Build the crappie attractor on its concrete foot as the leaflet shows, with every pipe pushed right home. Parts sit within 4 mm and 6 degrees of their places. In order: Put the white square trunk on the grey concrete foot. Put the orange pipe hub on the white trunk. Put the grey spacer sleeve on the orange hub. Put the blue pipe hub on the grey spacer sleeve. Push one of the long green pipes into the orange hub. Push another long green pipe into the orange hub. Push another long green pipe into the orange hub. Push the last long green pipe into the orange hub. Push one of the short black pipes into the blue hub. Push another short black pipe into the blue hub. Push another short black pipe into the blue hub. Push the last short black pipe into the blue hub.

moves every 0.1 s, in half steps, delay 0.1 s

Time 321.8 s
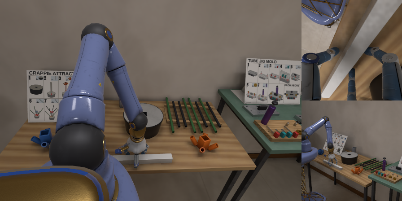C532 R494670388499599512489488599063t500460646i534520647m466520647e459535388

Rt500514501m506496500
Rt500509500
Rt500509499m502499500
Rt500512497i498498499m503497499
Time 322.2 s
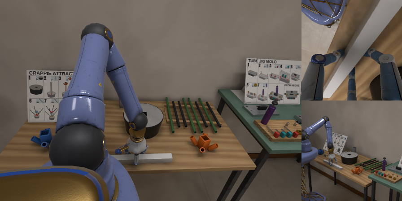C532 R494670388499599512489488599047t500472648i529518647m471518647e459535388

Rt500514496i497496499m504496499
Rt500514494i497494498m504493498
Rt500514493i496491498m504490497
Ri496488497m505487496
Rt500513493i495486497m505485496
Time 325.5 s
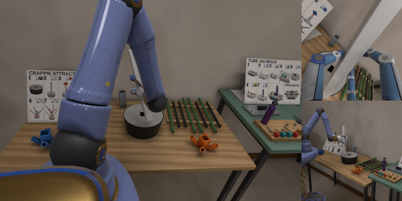C532 R497595436482521596595479523045t500472647i527515646m471515646e483506362

R520502565530530532500
R516516553524524527500
R512526539519518521500
R508532519511512511500
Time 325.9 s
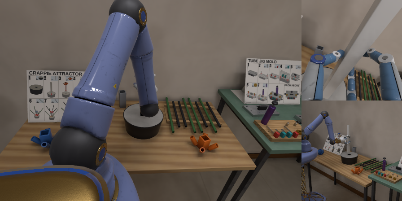C532 R501596447495503600600495505045t500472647i527515646m471515646e485514371

R502534506
R498522501
hold
hold
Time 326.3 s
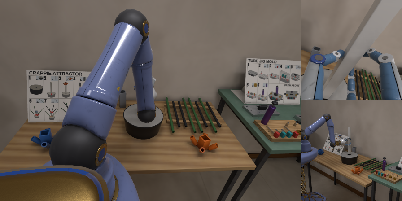C532 R502602449499500600600498501045t500472647i527515646m471515646e487522377

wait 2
R500504497
R500510497501502502500
R500514497
R499514498
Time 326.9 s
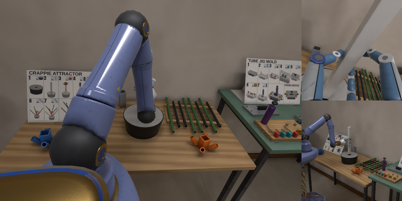C532 R502603448500499600600499500045t500472647i527515646m471515646e487524378

R500514500
R500516500
R500524500
R500532500
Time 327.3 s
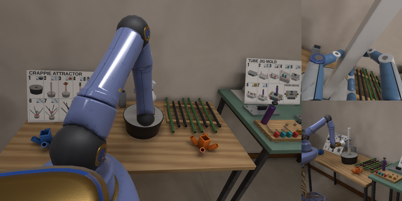C532 R502607448500499600600499500045t500472647i527515646m471515646e488528381

R500542500e524540517
R499548498e537544512
R502548499e543544507
R502542499e541540504
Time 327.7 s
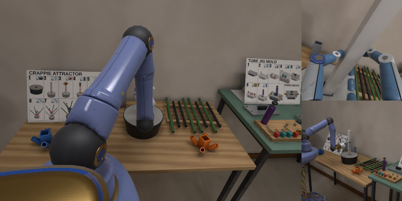C532 R502615448500499600600499500045t500472647i527515646m471515646e492534383

R500532500e534532501
R499524498500500500500e527524499
R500514500e520516497
R500506500e516508495
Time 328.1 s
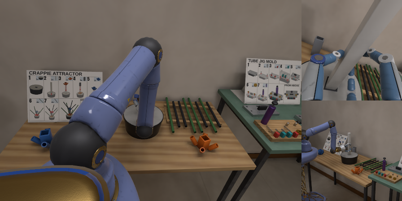C532 R502623448500499600600499500045t500472647i527515646m471515646e501542384

Re509502495
hold
R500502500
hold
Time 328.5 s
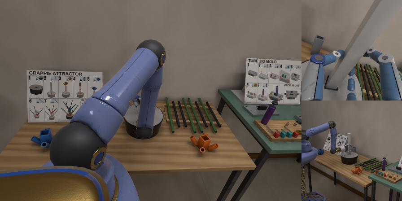C532 R502623448500499600600499500045t500472647i528515646m472515646e502542383

Rt500503500i500501500m500501500
Rt500501500i500501500
Rt500499500m499500500
Ri501499500m498499500
Rt500499499i502500500m498500500
Rt500498500m497500500
Rt500493500i505502500m494503500
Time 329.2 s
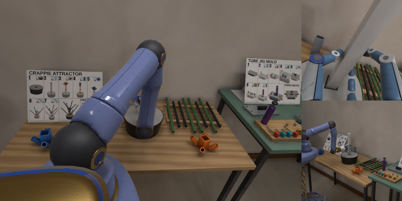C532 R502623448500499600600499500050t500469647i529517647m470516646e502542383

Rt500488500i507504500m492505500
Rt500491500
Ri503502500m497503501
R499500498i501501500m500501501
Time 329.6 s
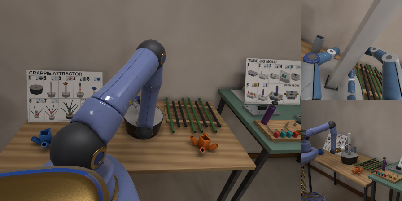C532 R502623448500499600600499500067t500459647i535520647m463520646e502542383

R499500483t500498500i502501500m500501500e517500492
R499500463e536500482
R505498448498500497500e545494473
R508496445493496495500e538482468
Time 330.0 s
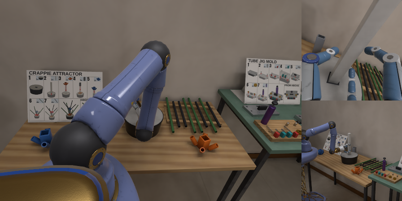C532 R502623442501500600600498499069t500457647i537521647m463522646e507542380

R521492456481492489500e519452462
R535488467470488481500
R547484476460482475500
R555484480457480470500
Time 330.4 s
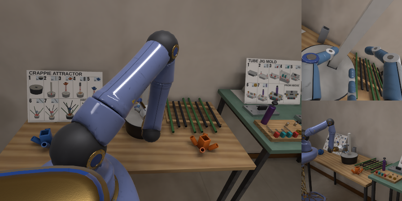C532 R508622434493519598599487509070t500457647i537521647m463522646e507528372

R567486478456476466500
R572490479457472465500
R581496477463468463500
R586500476469464463500
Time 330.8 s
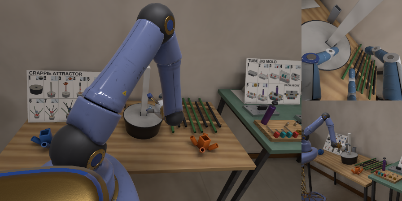C532 R520620430485546588590471531070t500457647i538521647m463522646e503517364

R590506475472460464500
R589510474476458463500
R590516473482454464500
R589518474486454465500
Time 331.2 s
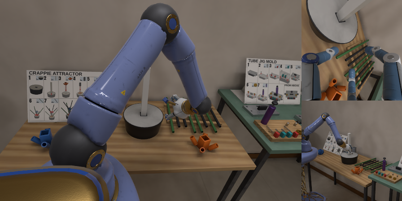C532 R541623424476567570563456564070t500457647i538521647m463522646e507518363

R593522476489454463500
R594526475493454462500
R594528475499452463500
R594530475503454465500
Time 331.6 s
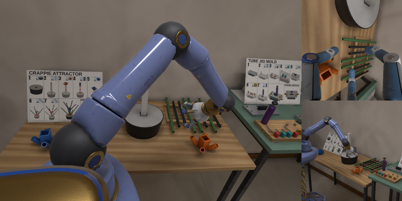C532 R561629418473578557524448582070t500457647i538521647m463522646e517529365

R593532476507454464500
R590536478512454463500
R579538481514458466500
R568542483513466472500
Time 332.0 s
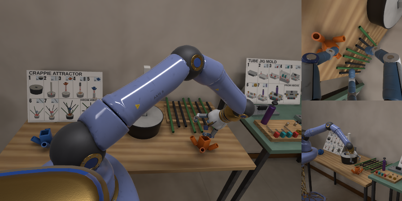C532 R577635414474581553486442580070t500457647i538521647m463522646e526539363

R543540490510478480500
R520536497504490489500
R506524501502498496500
hold
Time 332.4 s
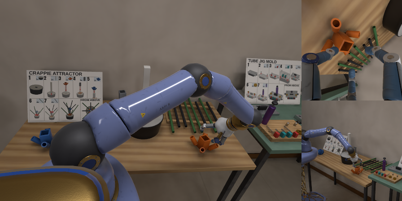C532 R585643412476581554468441574070t500457647i538521647m463522646e533551359

hold
hold
hold
hold
R498516501e501514507
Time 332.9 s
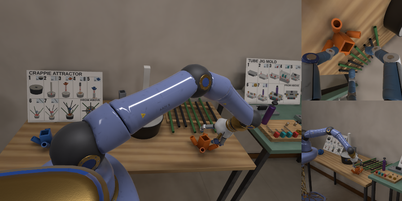C532 R585644412476581554468441574070t500457647i538521647m463522646e533550359

R498534501e503526508
R498552504e507538505
R500558503
R498556501
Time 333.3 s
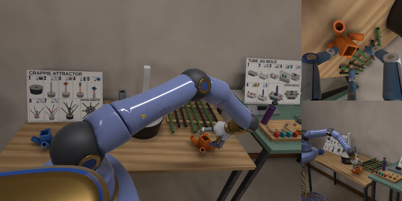C532 R585650412476581554468441574070t500457647i538521647m463522646e534555360

R499546498
R499532498
R500520500
hold
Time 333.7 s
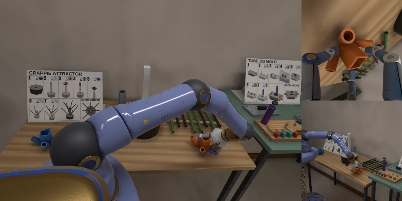C532 R585660412476580554469441574070t500457647i538521647m463522646e536563360

R500502500
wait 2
Ri490494500m510494500
hold
Ri490495500m510494500
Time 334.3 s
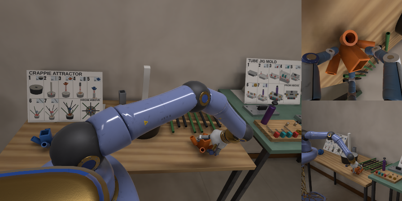C532 R585661412476581554469441574068t500457647i536521647m464521646e536564360

hold
Ri494497500
Ri491496499m505497500
Ri489495498m507496500
Ri488495497m509496499
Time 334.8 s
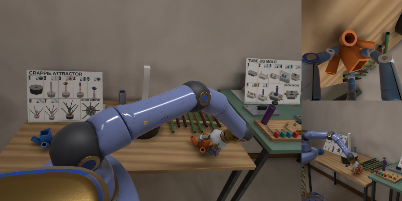C532 R585661412476580554468441574056t500457647i528515648m472516647e536563360

Ri487495495m511496497
Ri488497496m513496496
hold
hold
